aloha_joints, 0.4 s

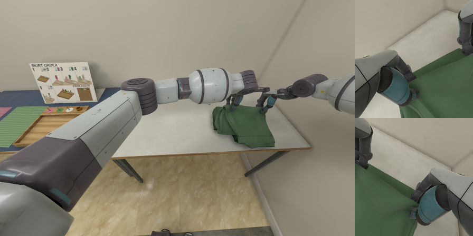R joints 126 64 -125 91 -93 37 -154, 765 -454 141, -13 8 -99, 99 8 -12, 5, tips 22 45 152, 30 70 154, 7 71 153. L joints 97 0 -86 76 45 -80 82, 759 -275 142, -12 -9 -99, -99 -4 12, 3, tips 22 -47 152, 30 -70 155, 6 -70 154. Torso joints 483. Base. Camera 192 8 663, 65 7 -76, 11 -99 0
[1.698, 0.009, -1.502, 1.328, 0.791, -1.391, 1.433, 0.02, 0.022, -0.047, 0.152, 0.030, -0.070, 0.155, 0.006, -0.070, 0.154, 2.198, 1.123, -2.185, 1.582, -1.622, 0.648, -2.681, 0.04, 0.022, 0.045, 0.152, 0.030, 0.070, 0.154, 0.007, 0.071, 0.153, 0.483, 0.000, 0.000, 0.000]

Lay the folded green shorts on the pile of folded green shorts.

[1.675, -0.009, -1.503, 1.245, 0.786, -1.340, 1.390, 0.00, 0.024, -0.070, 0.144, 0.029, -0.054, 0.148, 0.006, -0.063, 0.150, 2.142, 1.067, -2.173, 1.505, -1.597, 0.622, -2.704, 0.00, 0.024, 0.068, 0.143, 0.030, 0.056, 0.148, 0.007, 0.064, 0.150, 0.482, 0.000, 0.000, 0.000]
